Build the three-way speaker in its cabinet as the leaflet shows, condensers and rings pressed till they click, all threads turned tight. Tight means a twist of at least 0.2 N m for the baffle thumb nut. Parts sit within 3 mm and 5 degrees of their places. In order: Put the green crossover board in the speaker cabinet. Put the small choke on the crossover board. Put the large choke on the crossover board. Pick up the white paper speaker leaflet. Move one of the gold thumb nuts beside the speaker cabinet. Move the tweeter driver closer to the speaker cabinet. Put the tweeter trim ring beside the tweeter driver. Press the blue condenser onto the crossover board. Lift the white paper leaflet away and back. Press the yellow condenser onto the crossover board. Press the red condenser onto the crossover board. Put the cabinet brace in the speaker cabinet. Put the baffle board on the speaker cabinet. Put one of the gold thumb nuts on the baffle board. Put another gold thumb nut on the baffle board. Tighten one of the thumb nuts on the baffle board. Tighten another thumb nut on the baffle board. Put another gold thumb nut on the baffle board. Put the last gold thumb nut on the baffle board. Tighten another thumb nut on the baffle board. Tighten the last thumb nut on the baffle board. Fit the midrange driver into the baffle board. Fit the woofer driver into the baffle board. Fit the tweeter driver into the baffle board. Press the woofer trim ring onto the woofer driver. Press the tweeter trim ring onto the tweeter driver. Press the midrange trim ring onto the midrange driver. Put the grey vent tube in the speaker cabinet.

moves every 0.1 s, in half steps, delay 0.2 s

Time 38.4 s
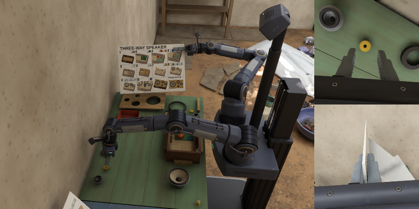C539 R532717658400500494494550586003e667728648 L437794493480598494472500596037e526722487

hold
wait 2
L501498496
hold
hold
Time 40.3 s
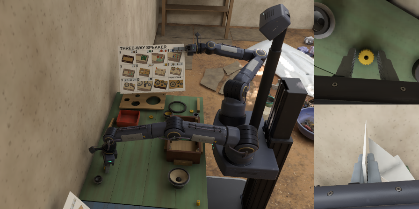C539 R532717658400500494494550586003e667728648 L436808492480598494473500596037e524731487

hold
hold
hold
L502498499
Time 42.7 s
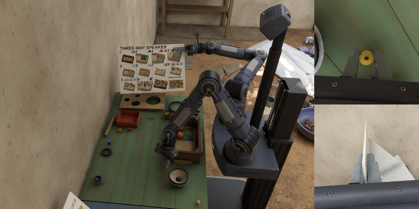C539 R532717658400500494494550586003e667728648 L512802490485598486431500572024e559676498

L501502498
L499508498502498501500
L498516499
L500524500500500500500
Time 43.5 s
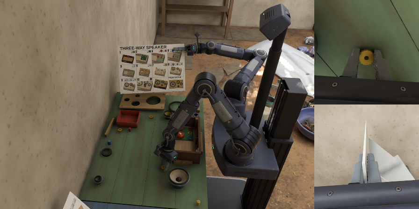C539 R532717658400500494494550586003e667728648 L512808491485598486430500572024e555680499

hold
L502500499500500500524
hold
hold
hold
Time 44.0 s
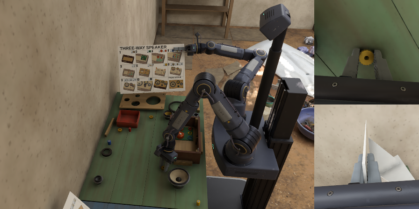C539 R532717658400500494494550586003e667728648 L512808491485598486430500572024e555680500

hold
L501500498
L501498498
L499476498
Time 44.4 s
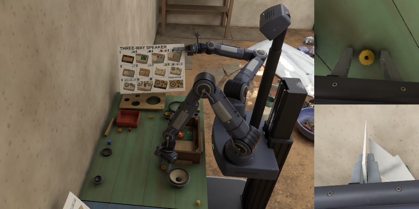C539 R532717658400500494494550586003e667728648 L512808491485598486430500572048e555680500

L493448496
L465442490499508502500
L433450481497516503500
L411464477497518503500
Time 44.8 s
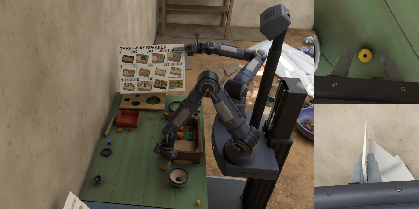C539 R532717658400500494494550586003e667728648 L509800490484598486432500573048e559676496

L403476475497518503500
L405486476497518503500
L403488477496520505500
L401486477498520506500
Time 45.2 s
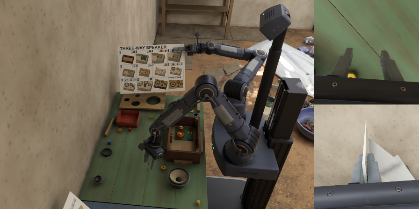C539 R532717658400500494494550586003e667728648 L488794485480597486443500582048e553680489

L403486475498518506500
L403486475498518506500
L401488477498520506500
L403488477498518506500
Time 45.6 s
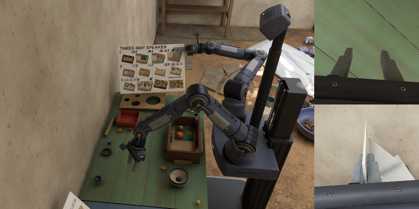C539 R532717658400500494494550586003e667728648 L466791481475596487455500589048e544688484

L404488478498518506500
L403486477498520506500
L404486478498518506500
L414488480500516506500
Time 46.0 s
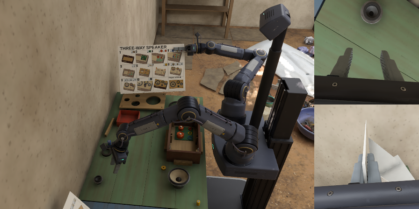C539 R532717658400500494494550586003e667728648 L445789476470595490469500595048e534702479

L432490483500512506500
L460492487499508504500
hold
L498496499
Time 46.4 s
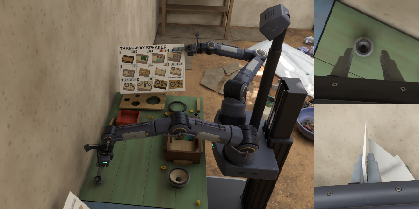C539 R532717658400500494494550586003e667728648 L430787473467594493478500598048e527719477

hold
hold
L498524491
L496546484
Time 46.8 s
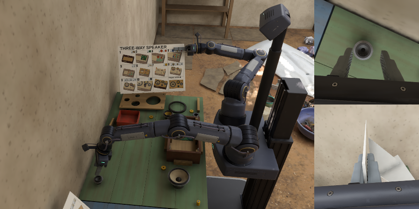C539 R532717658400500494494550586003e667728648 L429787473467594493478500598048e526720477

L497558487
L499550496
L502536499
L502522499
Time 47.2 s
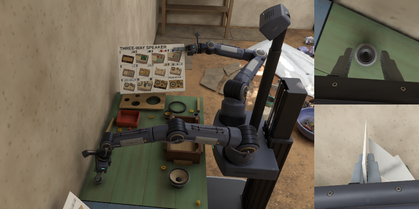C539 R532717658400500494494550586003e667728648 L428798471467594493478500598048e525726476

L502508499
hold
hold
L502498499499500502460
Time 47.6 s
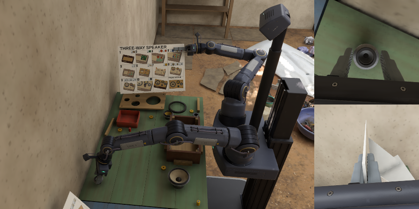C539 R532717658400500494494550586003e667728648 L428801471467594493478500598048e524728476

L502500499499500502460
L502498499500500500460
hold
L501498496502500501460
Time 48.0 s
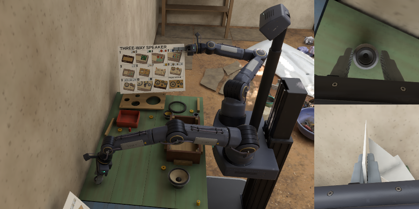C539 R532717658400500494494550586003e667728648 L428801471466594492478500598044e525727476

L501498498502500501490
L506498502500500500490
L520498524500500500490
L539496548
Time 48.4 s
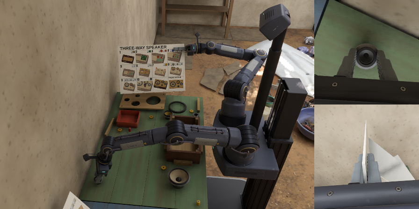C539 R532717658400500494494550586003e667728648 L429801471466594493478500598034e525727476

L557494565
L564492576
L569492581
L567492581
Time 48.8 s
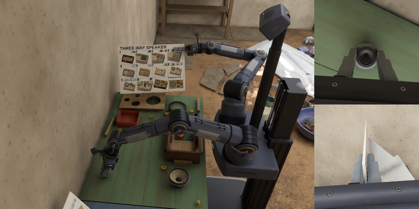C539 R532717658400500494494550586003e667728648 L439800485466594493478500598034e529711483

L565492580
L567494581
L569494581500502500500
L569492581
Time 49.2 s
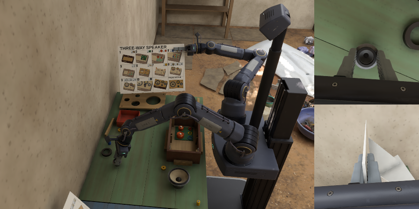C539 R532717658400500494494550586003e667728648 L453799503466594493478500598034e536699494

L567492581
L565494580
L565494580
L565494580
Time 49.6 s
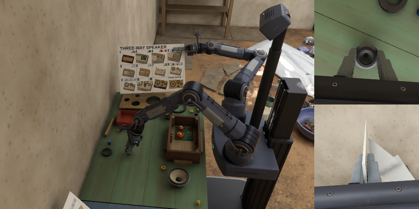C539 R532717658400500494494550586003e667728648 L468798521466594493479500598034e545692506

L565494580
L566494578501502498500
L566494578
L566492583
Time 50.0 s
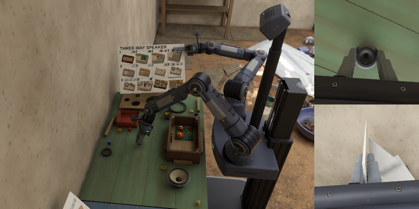C539 R532717658400500494494550586003e667728648 L482797539466594493480500598034e554689518

L567492581
L564494576
L558494568
L545494554
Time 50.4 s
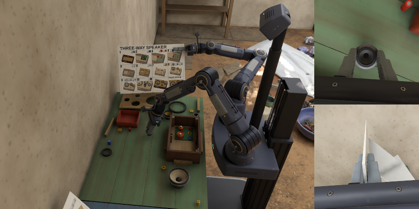C539 R532717658400500494494550586003e667728648 L496796556466594493480500598034e565688529

L525496530
hold
hold
hold
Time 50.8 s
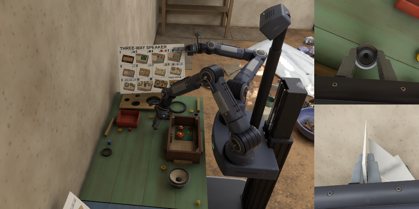C539 R532717658400500494494550586003e667728648 L502795564467594493480500598034e569689533

L502512499500502500500
L502524499
L501522498
L501512498
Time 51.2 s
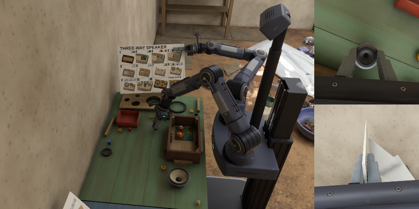C539 R532717658400500494494550586003e667728648 L502798564467594494481500598034e568690534

L502510499
L503510497
hold
L501500498
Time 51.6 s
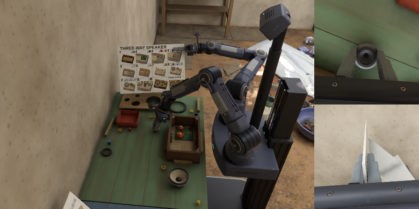C539 R532717658400500494494550586003e667728648 L502801564467594494481500598034e568692535

L501500498
hold
L501500498500500500535
hold
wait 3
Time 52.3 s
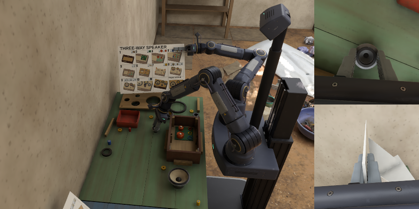C539 R532717658400500494494550586003e667728648 L502801564467594493481500598041e567692535

hold
hold
hold
L499494496
L489478489
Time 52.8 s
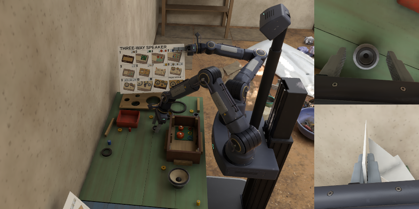C539 R532717658400500494494550586003e667728648 L501801564467594493481500598069e567692535

L472462480499504502500
L446464464499508502500
L424480452500508500500
L412490444500508500500
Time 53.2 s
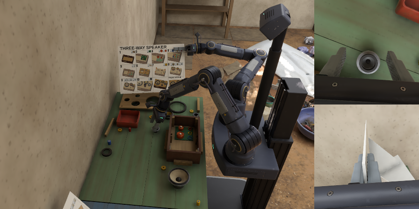C539 R532717658400500494494550586003e667728648 L495796560466594494484500599069e564690530

L412494444500510500500
L414496445500510500500
L412496444502510501500
L415496447502510501500
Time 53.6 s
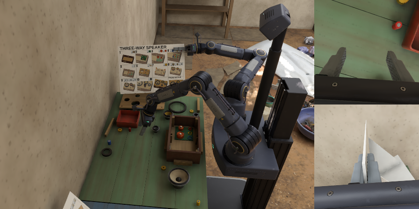C539 R532717658400500494494550586003e667728648 L475794548466594496490501600069e551694519

L414494445499510502500
L414496445499510502500
L414496445502510501500
L414496445502510501500
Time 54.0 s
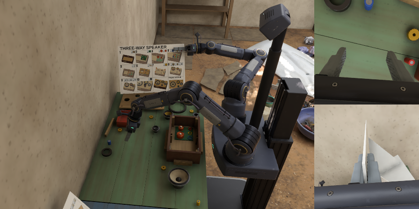C539 R532717658400500494494550586003e667728648 L456794537466594499498500600069e539702509

L417496448499510502500
L427496455499508502500
L442496463502506501500
L468496479
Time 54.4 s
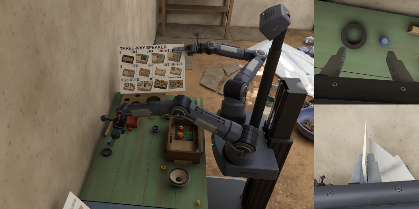C539 R532717658400500494494550586003e667728648 L438793526466594502505500600069e530717501

hold
L501496498499500502500
hold
L501502496
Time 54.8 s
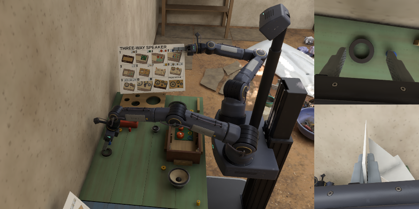C539 R532717658400500494494550586003e667728648 L433793524466594503507500600069e527723500

L499522489
L495544482
L495554486
L499550496
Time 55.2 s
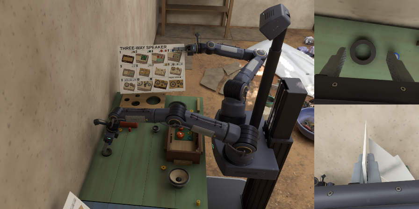C539 R532717658400500494494550586003e667728648 L433798522466594502507500600069e527726499

L502536499
L503522497499500502500
L502510499
hold
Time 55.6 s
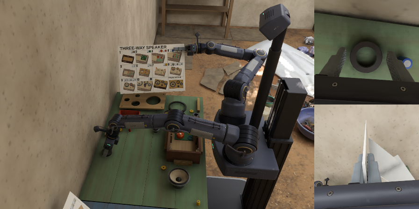C539 R532717658400500494494550586003e667728648 L432807521465594502507500600069e526731499

L502498499
hold
L502498499500500500460
L502498499500500500460
L502498499500500500460
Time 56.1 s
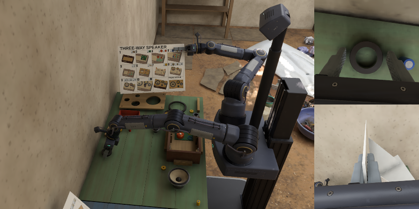C539 R532717658400500494494550586003e667728648 L432807521465594502507500600069e526731500

hold
L503498497500500500460
L503498497500500500490
L502494499500500500490
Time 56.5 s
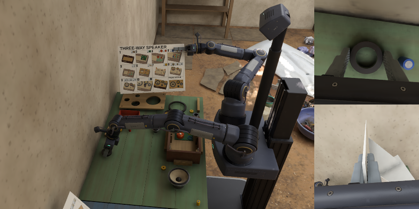C539 R532717658400500494494550586003e667728648 L432807521465594502507500600057e526731500

L506468502500500500490
L514442510
L537440531500502500500
L559456556500504500500
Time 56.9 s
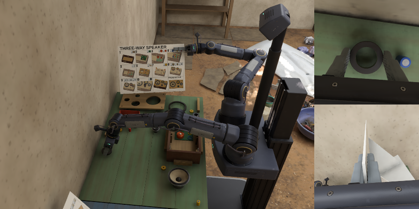C539 R532717658400500494494550586003e667728648 L433801523465594502507500600057e527726500

L571472567500504500500
L576484571500504500500
L578490571500504500500
L575490573501504498500
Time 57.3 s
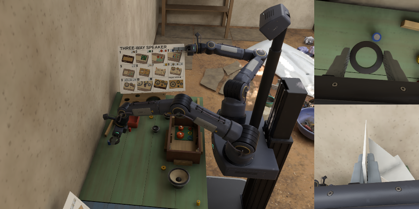C539 R532717658400500494494550586003e667728648 L448794537465594503510501600057e535709506

L577490575501504498500
L577490573500504500500
L576490571502504501500
L575492573502504501500
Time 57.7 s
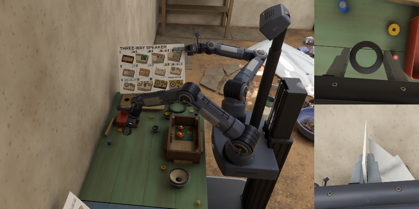C539 R532717658400500494494550586003e667728648 L464792553465594504513501599057e544700515

L577492575500504500500
L575494573500504500500
L574508570501504498500
L568522562501504498500
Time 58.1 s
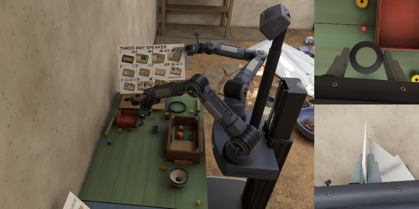C539 R532717658400500494494550586003e667728648 L480791570465594505515500599057e553695525

L547542542
L520552518500502500500
L506536502
L502510499
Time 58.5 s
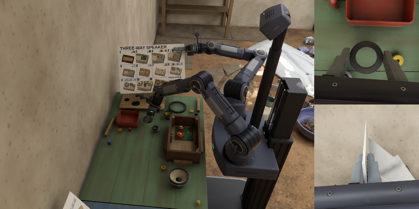C539 R532717658400500494494550586003e667728648 L490800579466594506517500598057e557699532

hold
hold
L501502498
L498508499
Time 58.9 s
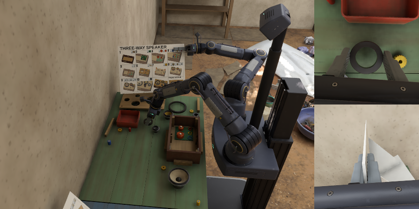C539 R532717658400500494494550586003e667728648 L490801579466594506518500598057e557700533

L498516499
L501524498
L503522497
L501514496
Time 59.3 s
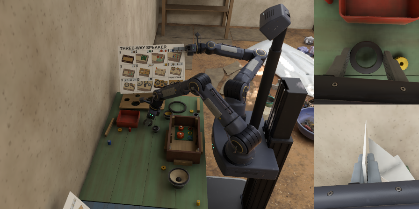C539 R532717658400500494494550586003e667728648 L490805580466594506518500598057e556702534

L501506498
hold
L502500499
hold
